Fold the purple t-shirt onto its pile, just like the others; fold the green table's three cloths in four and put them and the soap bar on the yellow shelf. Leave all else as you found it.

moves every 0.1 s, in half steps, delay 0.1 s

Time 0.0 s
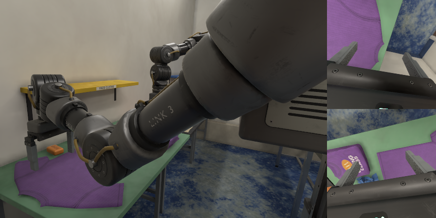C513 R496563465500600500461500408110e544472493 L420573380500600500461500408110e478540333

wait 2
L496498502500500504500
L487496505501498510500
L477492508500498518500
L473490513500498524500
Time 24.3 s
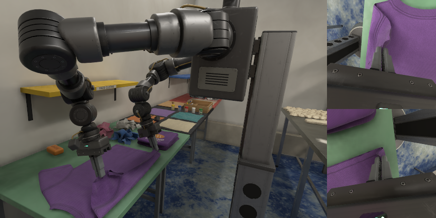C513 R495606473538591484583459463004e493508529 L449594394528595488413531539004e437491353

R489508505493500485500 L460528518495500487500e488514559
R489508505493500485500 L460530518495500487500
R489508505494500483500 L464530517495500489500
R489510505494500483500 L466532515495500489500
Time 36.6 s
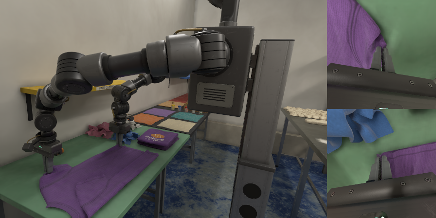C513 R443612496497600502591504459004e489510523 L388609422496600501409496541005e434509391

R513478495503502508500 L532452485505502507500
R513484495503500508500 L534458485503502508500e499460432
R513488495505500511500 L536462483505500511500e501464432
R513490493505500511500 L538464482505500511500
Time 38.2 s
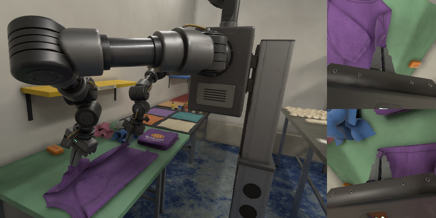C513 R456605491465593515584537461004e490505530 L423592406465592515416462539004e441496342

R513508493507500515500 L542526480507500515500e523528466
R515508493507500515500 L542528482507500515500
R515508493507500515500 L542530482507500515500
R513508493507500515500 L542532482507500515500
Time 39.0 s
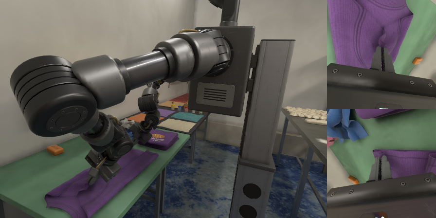C513 R461609488448582522575557465004e489513522 L439605399448583522425444535004e455513325

R506506497503500508500 L515522487503500510500
R502504498501500506500 L507512495503500508500
L500506500
hold
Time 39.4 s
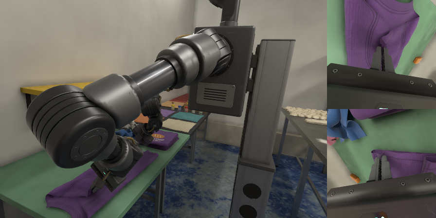C513 R462610487443579523571561466004e490516519 L442609397443579524429439534004e464523320

hold
hold
hold
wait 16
R500500500500500500520 L500500500500500500520
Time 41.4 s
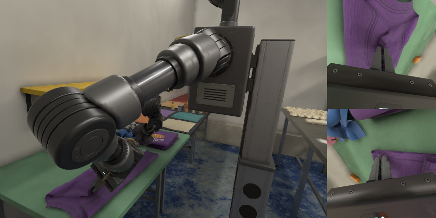C513 R462610487443579523572561466004e490516519 L442609397443578524429438534004e464524320

hold
hold
hold
hold
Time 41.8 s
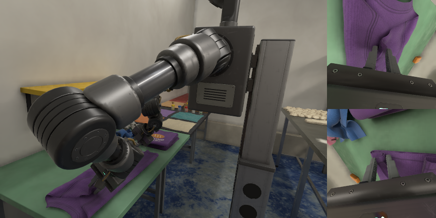C513 R462610487443579523572561466024e490516519 L442609397443579524429438534024e464524320

hold
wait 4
R521494494499500494510 L519494492497500494510
R538488486495502489500e495490493 L535488487495500489500
R538482484489508485500 L539482488491506485500e482456496
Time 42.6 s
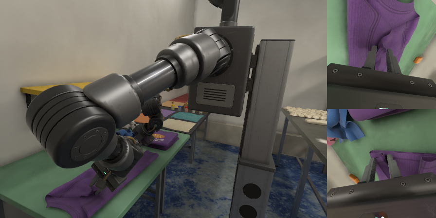C513 R464610487446581523573559466034e490516519 L444608396445580523427440535025e464523320

R527480489486514483500e493470509 L533482491486514481500e458434514
R519478494484518480500e492456517 L525478490482518480500e443426533
R515478495482520480500e496458524 L521478488480520480500e441438547
R513474495480522480500e501464534 L517476488478522480500e443450553
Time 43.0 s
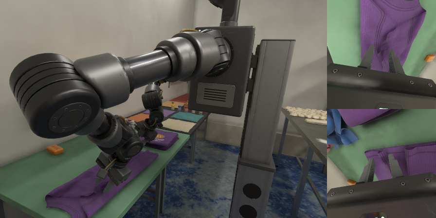C513 R470605484458589519575545453034e488510520 L451604394458588520425453547034e458512322

R513470495480524480500e503462536 L515474487476524478500e446456557
R515470493480524480500e500454524 L511474489478524480500e457456550
R515474491482526482500e500462518 L507476493480526482500e468464539
R513478487485530485500 L502480498483530484500e481476526
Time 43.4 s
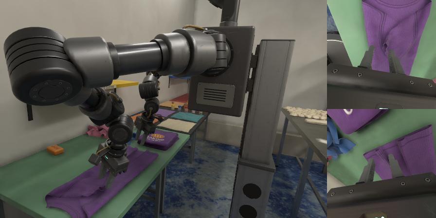C513 R473599483474596512571527435034e488502526 L454598392473595513430471565034e448503331

R510480481489532487500 L500482504485532487500e484484519
R509482471491534487500 L495484510487534489500
R508482461489534489500 L490484515489534489500
R506484454489534489500e493490473 L486486519491534489500
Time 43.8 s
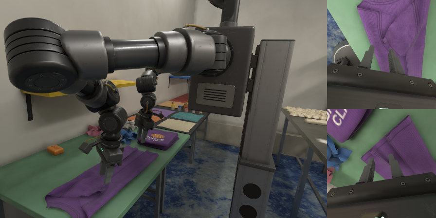C513 R475595478486599508555515418034e488499526 L453595393485598508445485582034e445499335

R505484448491534489500e490480463 L484486521491534489500
R506482440491534489500e490484459 L484486523489534489500
R506482436491534489500e492496459 L481486526489534487500
R503486446491528489500e493500465 L482488524491528489500
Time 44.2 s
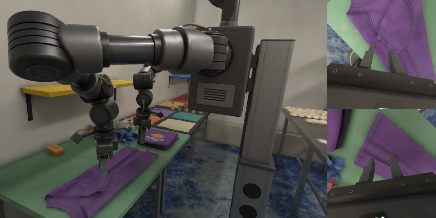C513 R476592467495600504534505406034e486496519 L450592398495600504466495594034e441495342

R502490458493522491500 L484490521495522493500
R501492474496512496500 L491494511496514496500
R501496490
hold
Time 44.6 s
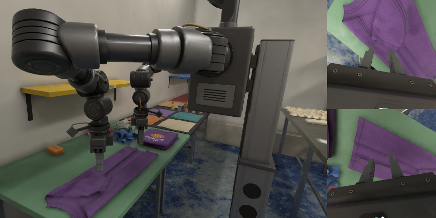C513 R476590459501600500521500402034e485496514 L447590401500600500479500598034e438492348

R502500500498500500500
hold
hold
B500500498
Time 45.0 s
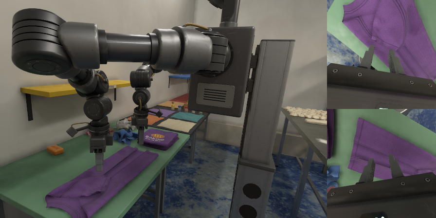C513 R477590459501600499521499402034e485496514 L447590401500600500479500598034e438492348

R500500500 B500500488
B500500471
L500498504 B500500454
R501500506 B500500442
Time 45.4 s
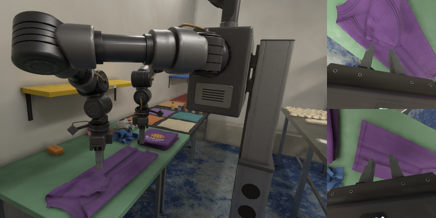C513 R478590464501600500516500401034e488496517 L445590407500600501485499599034e435492353

R501500506500502500500 L499498506 B500500435
B500500435
B500500441
B500500451
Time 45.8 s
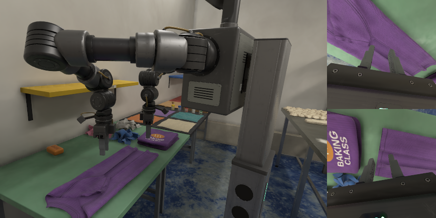C513 R485590482501600499496500400034e505496531 L442590433500600500504500600034e422492380

B500500465
L500500498 B500500483
R498500498 L500500496
R498500496
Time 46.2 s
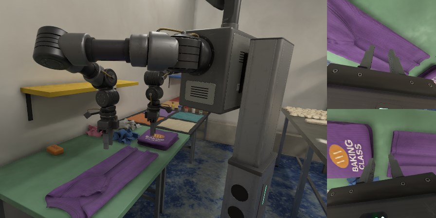C513 R490590489500600499487499401034e516496537 L443590444500600500513500599034e417492397

hold
L500500500
hold
hold
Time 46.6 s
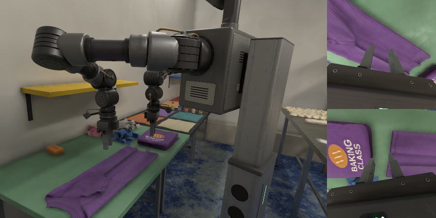C513 R489590488501600500487500401034e515496537 L442590443500600500512500599034e417492396

hold
R502500498500490500500 L500500504
R504500496500480500500 L499500508500502500500
R508500497500470500500 L499500514
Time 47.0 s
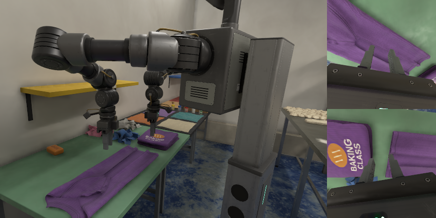C513 R490590488501600500492500400034e515496537 L442590443500600500512500599034e417492396

R511500495500464500500 L498500518500504500500
R511500495500460500500 L498500520
R509500493500460500500 L498500518500502500500
R509500493500460500500 L498500518500504500500
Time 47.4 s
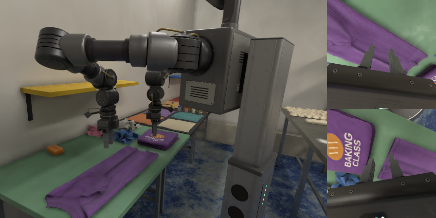C513 R492590487501600500518500402034e515495536 L442590447500600500515500599034e417492399

R509502493500462500500 L498500518
R509502495500462500500 L498500518500504500500
R509502495500460500500e497490494 L500502518
R507502493500460500500e497484492 L500502518500502500500
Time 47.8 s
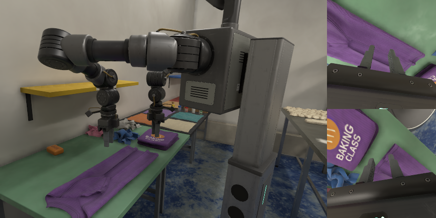C513 R493590485501600500545500411034e515494535 L441590451500600500517500598034e417492403

R507500493500462500500 L500502518500502500500
R507502493500462500500 L502502516500504500500
R507504493500460500500 L502502516500504500500
R505502494500460502500 L502500518500504500500
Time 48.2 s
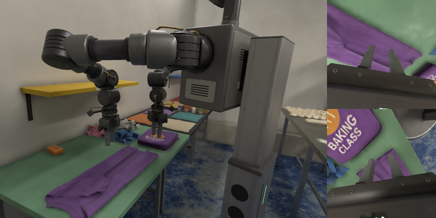C513 R495591484501600500568500427034e514492533 L442591454501600500519500598034e417492407

R505502494500462500500 L502502518
R507502493500462500500 L502502520500504502500
R505502492498460500500 L502502518
R505502492498460500500e500510502 L504502518500504500500
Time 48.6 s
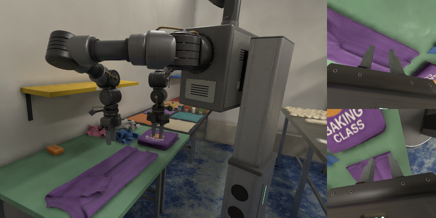C513 R496591483500600500586500449034e513491532 L442591458500600500522500598034e417492411

R505502494500460500500e500514500 L506502519
R503502494500462500500 L504502518500502500500
R501500494500462500500 L504500518502504500500
R503506492500462500500 L508504517
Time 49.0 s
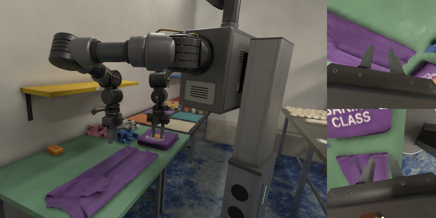C513 R496592481500600500597500475034e513492532 L443592462500600500524500597034e418493415

R501504494502460502500e498510496 L508502519500504500500
R501504494502460502500e500522498 L508504521
R501504494504462502500 L510506523500504498500
R499506494506462503500 L512506525500504498500
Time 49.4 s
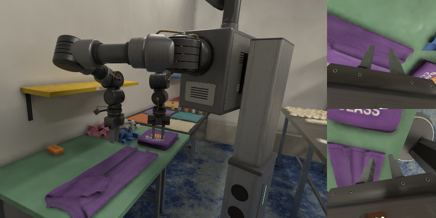C513 R496593480499600501600500504034e512495531 L444593466500600500526500596034e419494419

R499510490506462503500 L514508521498504498500
R497508490506462505500 L512508523500504500500
R497508492504462504500e499522492 L512510525500506498500
R499510492504460502500 L513510527
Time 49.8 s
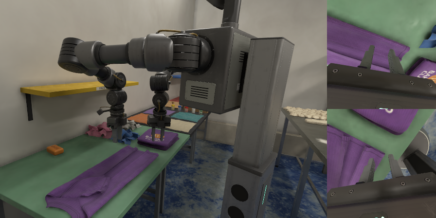C513 R496594478496600505595502532034e511494526 L447595471501600500529500596034e420496424

R499512490506460503500 L513510527498504498500
R497512488506462505500 L514512525500504500500
R495514485504462504500 L514514523500504500500
R495514487504462502500e499522490 L516514526500506498500
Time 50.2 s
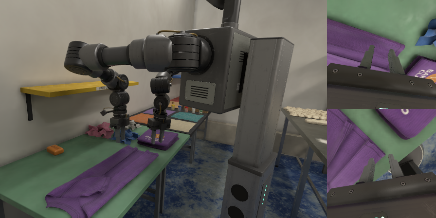C513 R495597476492600506582503557034e510497523 L450597477503600499532500595034e422498430

R495514489506462503500e501528494 L515514528
R495516489506462505500 L515514528500504498500
R495516487506460505500 L517516528500504498500e515504534
R495516485506460503500e497514486 L518516526500504498500e517506534
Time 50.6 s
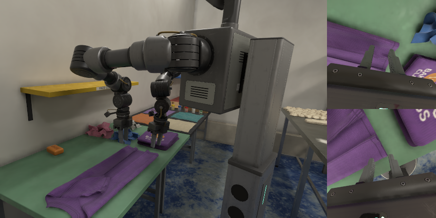C513 R494600473488599507563502578034e510502521 L453600482504600499536500593034e425500436

R493514485504462502500e501524492 L518516526500504500500e517512530
R495512489504470502500e502522496 L514512521500504500500
R497510494502478502500e502518496 L511510515
R498504496502488502500e502510500 L505504509500502500500
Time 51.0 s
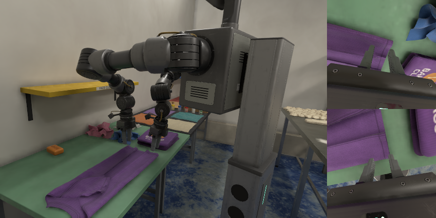C513 R493603471485599507542500591034e510505519 L456603487505600498538500592034e428502442

R498502498
hold
hold
hold
R498514500500502500504 L500516500500502500504
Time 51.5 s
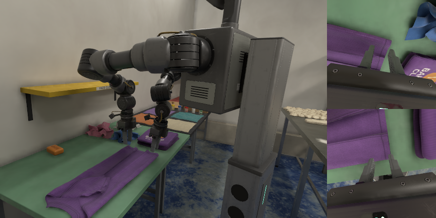C513 R493604471484598507539500592034e510507519 L456604488505600498539500592034e428503444

R496530500500504500500e508536503 L502532498500504500500
R496538502498504500500e513550507 L502540496500504500500
R496536504498504500500e514546505 L502536498500504500500
R496528502 L502528500
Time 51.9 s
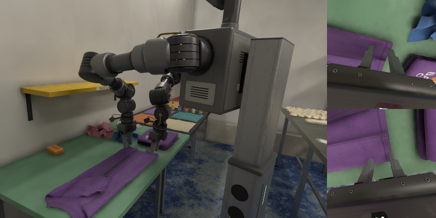C513 R492609471484599507541500591038e512513519 L457609487505600498541500591034e429506444

R498518500500502502500 L502518500
R500510498 L500512500
R502508500 L500508498
R500506500 L500506498
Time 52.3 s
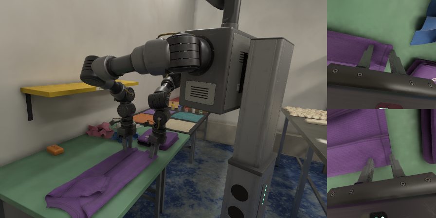C513 R492613471484598507542501591038e513517519 L457613488505600498542500591038e430509444

hold
hold
R500504500500500500497 L500504498500500498497
hold
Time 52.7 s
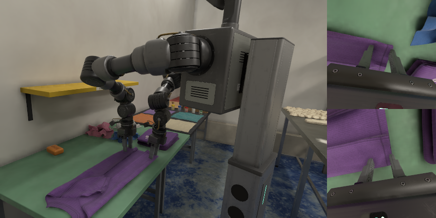C513 R492613471484598507542501591038e513517519 L457613488504600498542500591038e430510444

hold
R500504500500500500497 L500504500498500500497
hold
R500504500500500500497 L500504500500500500497
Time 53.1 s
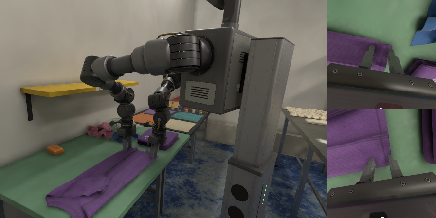C513 R492613471484598507542500591033e513517519 L457613488505600498542500591033e430510444

hold
R500504500498500500497 L500504498500500500497
hold
R500504502500500500497 L500504500500500500497
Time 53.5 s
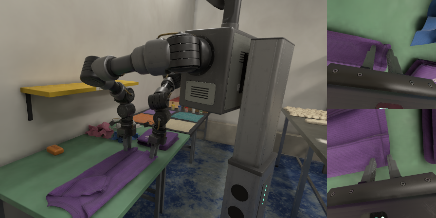C513 R492613471484598507542501591027e513517519 L457613487505600498542500591028e430510444

hold
R500504500500500500497 L500504498500500500497
hold
R500504502500500500497 L500504500500500500497
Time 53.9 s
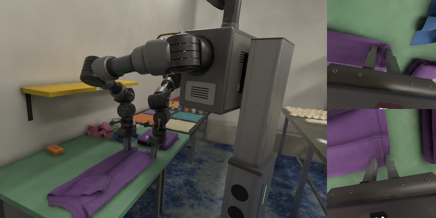C513 R492613471484598507542501591022e513517519 L457613487504600499542499591023e430510444

hold
R500504500500500500497 L500504500500500498497
hold
R500504500500500500497 L500504500498500500497
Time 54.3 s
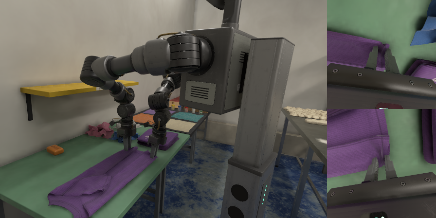C513 R492613471484598507542500591017e513517519 L457613488505600499542499591018e430510444

hold
R500504502498500500497 L500504500500500500497
hold
R500502502500500500497 L500504498500500500497
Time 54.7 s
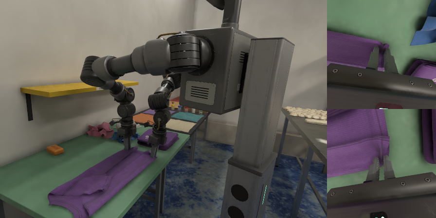C513 R492613471484598506542501591012e513517519 L457613488505600498542500591014e430510444

hold
R500504500500500500497 L500504500500500500497
hold
L502504500500500500497
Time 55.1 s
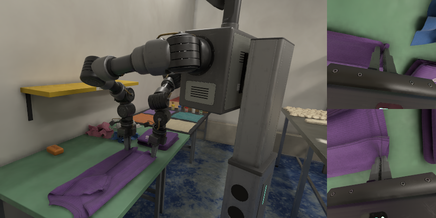C513 R492613471484598507542501591003e513517519 L457613488504600498542500591009e430510444

hold
hold
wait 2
R500490502 L502492500500500498500
R502474504 L504478504502500498500
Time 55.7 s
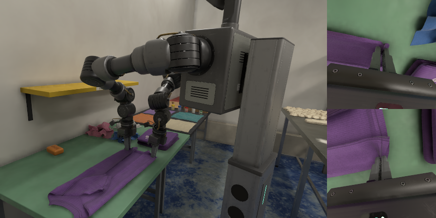C513 R492613471484598507542501591003e513517519 L457613488504600498542500591007e430510444

R503460508 L503462508504500498500
R507452513 L507452513504500498500
R510448519 L510448519506500497500
R514452525 L514452523506500497500
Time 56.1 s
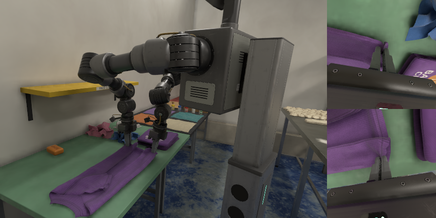C513 R492606472484598507542501591003e512512522 L457607489506600501542497591007e429505443

R515460532 L515458532506498497500
R517464536500498498500e503450532 L516464538504498496500
R518468542e503440530 L518466540504500496500
R520468544 L518468542504500498500
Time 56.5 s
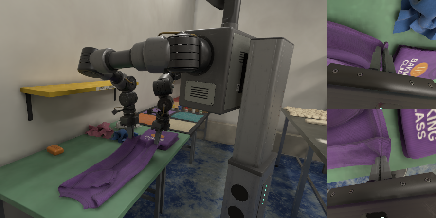C513 R495597478484598506542501591003e513504528 L460598495508600505541492591007e429501445

R520470542 L520470542504500498500
R520470542 L520470544504498498500
R520472544500498500500 L520472542504498498500e515478528
R520474542e516458538 L518472540504500498500
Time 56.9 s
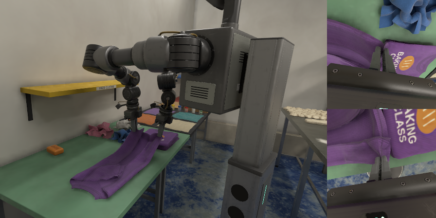C513 R499591487484599506541501591003e515496537 L464591504509599508541489591007e431497450

R517478534e510454523 L515476534504500498500
R512482525e507462513 L512482523
R507492513 L507492513
R502498504
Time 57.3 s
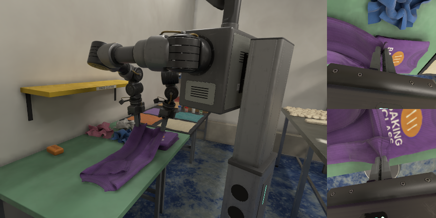C513 R503586495484598506540501592003e518488543 L467586511510599510540486591007e434494454

hold
hold
hold
hold
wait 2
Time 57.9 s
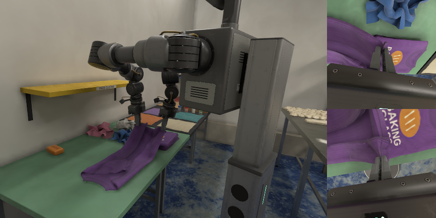C513 R503586495484599506540501591003e519487543 L468586512510599511540486591007e434494455

R509494509 L507494507502500500500
R518488520 L517488516502500498500
R527482531500498500500 L526482525502498498500
R535480536 L531480531502498498500
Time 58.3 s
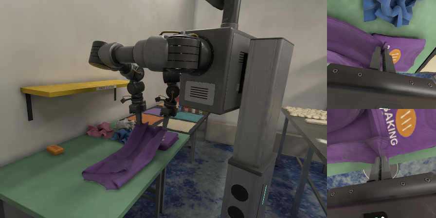C513 R505584498484599506540501592003e520486545 L470584514511599512540485591007e435493456

R536482540 L535480534504498498500
R536484542502498500500 L533484535504498498500
R536488544 L531488535504498498500
R534490545500498498500 L530490539504498498500
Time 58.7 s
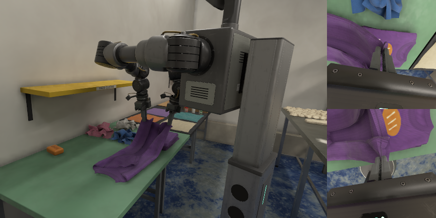C513 R513580506484598507539500592003e526483553 L476581521512598514538482591007e439492461

R530494547500498498500 L528494543504498496500
R527498549500498500500e544494542 L526498547504498496500
R523508548500498500500e546502543 L522508546504498498500
R519518548 L518518546504498498500
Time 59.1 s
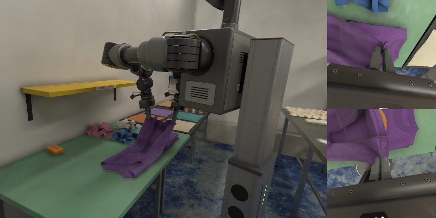C513 R519580516484598507538500593003e534481563 L482580530513598517536479591007e444493466

R513528548500498500500 L514528544504498498500
R512534545 L510534541504498498500
R510540541 L508538541504498498500
R506540537502498500500 L508540539504498498500
